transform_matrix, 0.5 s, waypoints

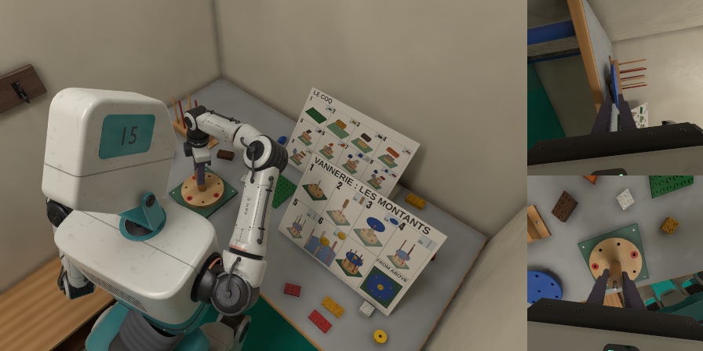R 401 112 879, -9 8 -99, -68 -73 0, 30. L 361 420 806, 92 -38 -5, 5 -2 100, 15. Base. Camera -184 -427 1812, 57 28 -77, 45 -89 0
right matrix: 0.724 -0.684 -0.091 0.401 -0.679 -0.729 0.082 0.112 -0.123 0.002 -0.992 0.879; gripper: 0.030
left matrix: 0.380 0.050 0.924 0.361 0.925 -0.024 -0.379 0.420 0.003 0.998 -0.055 0.806; gripper: 0.015
base: 0.000 0.000 0.000

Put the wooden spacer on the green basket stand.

right matrix: 0.724 -0.684 -0.092 0.401 -0.679 -0.729 0.083 0.112 -0.124 0.002 -0.992 0.887; gripper: 0.050
left matrix: 0.392 0.046 0.919 0.378 0.920 -0.022 -0.392 0.413 0.002 0.999 -0.051 0.804
